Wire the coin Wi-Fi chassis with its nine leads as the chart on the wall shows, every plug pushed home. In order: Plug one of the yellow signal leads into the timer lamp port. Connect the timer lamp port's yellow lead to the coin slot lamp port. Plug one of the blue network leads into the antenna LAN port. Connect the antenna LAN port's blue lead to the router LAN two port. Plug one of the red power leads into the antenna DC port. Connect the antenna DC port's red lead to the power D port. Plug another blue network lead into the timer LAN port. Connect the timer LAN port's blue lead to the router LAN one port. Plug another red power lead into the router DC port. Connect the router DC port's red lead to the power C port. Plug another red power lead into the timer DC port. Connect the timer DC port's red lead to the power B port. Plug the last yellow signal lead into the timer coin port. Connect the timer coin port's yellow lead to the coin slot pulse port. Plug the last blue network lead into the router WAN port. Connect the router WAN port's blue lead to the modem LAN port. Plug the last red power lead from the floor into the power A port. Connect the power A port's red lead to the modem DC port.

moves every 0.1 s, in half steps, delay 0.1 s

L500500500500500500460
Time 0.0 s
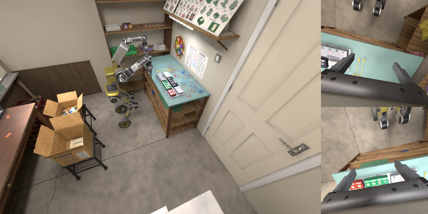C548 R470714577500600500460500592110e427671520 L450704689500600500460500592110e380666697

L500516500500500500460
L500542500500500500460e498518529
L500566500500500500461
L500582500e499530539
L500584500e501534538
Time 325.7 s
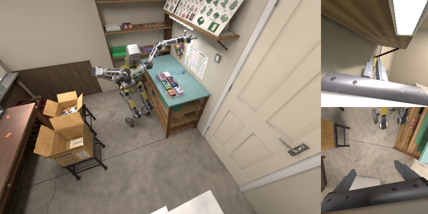C548 R434696470500600500570500572110e364653487 L603620621576467444441500420010e496664670

hold
hold
hold
hold
hold
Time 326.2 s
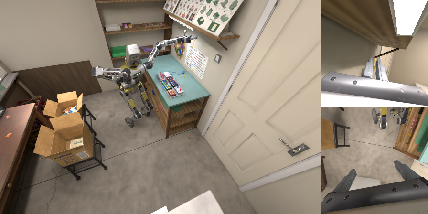C548 R434696470500600500570500572110e364653487 L603620621576467444441500420010e496664670

L486524492511508513500
L472552483521514527500
L457568477530518534500
L452582473536520540500e454450472
L444592470539520543500e464466479
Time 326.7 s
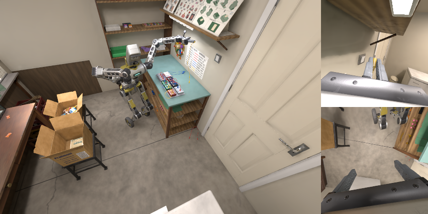C548 R434696470500600500570500572110e365653487 L596632617573493432432501427010e488655666

L437596468543522542500e475476484
L430594466547524540500e482480485
L427594463549524539500e491486486
L426592461549522535500e499494492
L425592459549522533500e507498495
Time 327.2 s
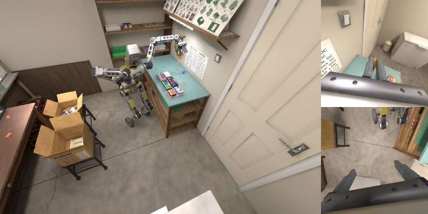C548 R434696470500600500570500572110e364653487 L577658608550549428418500443010e481648662

L421592461550524532500e516500496
L422592463554524529500e524502495
L422592463555524527500e533504490
L423592465554522525500e541506485
L425592466555522522500e550506479
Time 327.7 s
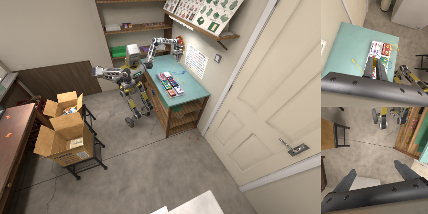C548 R434696470500600500570500572110e364653487 L556684597518588457407500462010e486649661

L428594467556524520500e559506470
L431596468558522517500e568506458
L436598471556522513500e575508444
L443602474554522512500e579512430
L452606479553520510500e582520416
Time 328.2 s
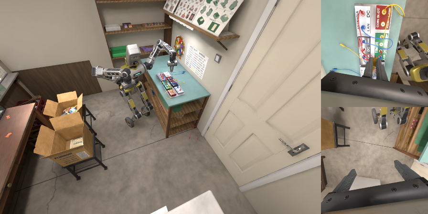C548 R434696470500600500570500572110e364653487 L537711589499600509401501483010e503650650

L465610485550518507500e584534409
L476614492544518505500e581548408
L483612495535514502500e572562418
L490604497526510501500e561570435
L496586500515506501500e544562458
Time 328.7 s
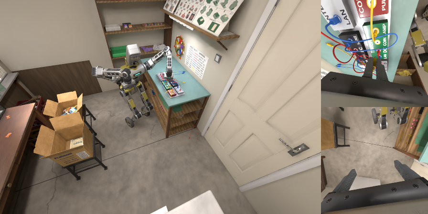C548 R434696470500600500570500572110e364653487 L529744586500586552400500500010e528665622

L498564501e526540478
L498536501
L500514500
hold
hold
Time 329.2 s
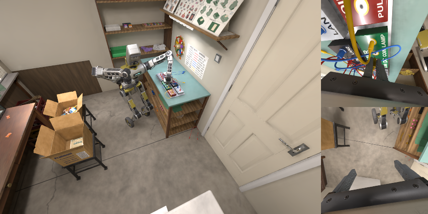C548 R434696470500600500570500572110e364653487 L529753586500585553400500501010e531670619

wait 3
L499502498
L499504496502500499500
L499506498
L500506500
L500510500
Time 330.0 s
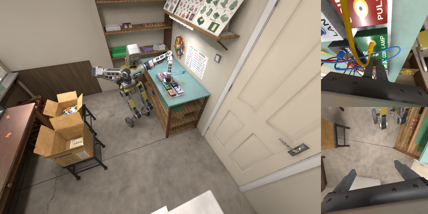C548 R434696470500600500570500572110e364653487 L529754585501584554400500501010e531670617

L500516500
L500518500
L500518500
L500520500
L500524500
